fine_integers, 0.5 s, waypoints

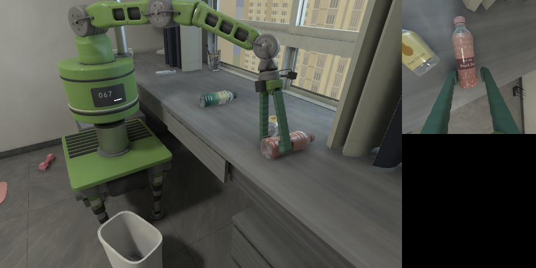R 853 390 842, 32 -4 -95, 94 -12 33, 80. Camera 1323 -187 1279, -75 45 -49, 52 85 -1
85299,39012,84216,21546,19050,3195,8000

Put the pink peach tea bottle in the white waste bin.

85255,39060,84274,22718,20542,4751,9400
